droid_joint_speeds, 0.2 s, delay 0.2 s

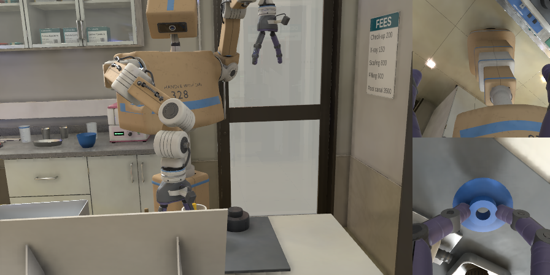R joints 90 28 -131 42 -60 29 -146, 493 -438 71, 0 0 -100, -21 -98 0, 24, tips 0 -19 146, 0 22 146. L joints 157 -14 -146 63 -56 87 -109, 392 95 494, 2 0 -100, 0 -100 0, 126, tips 0 75 146, 0 -74 147. Torso joints 608. Base. Camera 1151 -974 496, -70 69 -20, 71 70 -3

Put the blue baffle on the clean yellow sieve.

[0.38, 0.28, 0.41, 1.15, -0.36, -0.48, 0.65, 0.93, 0.000, 0.000, 0.000, 0.000, 0.000, 0.000, 0.00, 0.00, -0.01, -0.01, 0.00, 0.00, 0.00, 0.00, 0.000, 0.000, 0.000, 0.000, 0.000, 0.000, 0.000, 0.000, 0.000, 0.00]
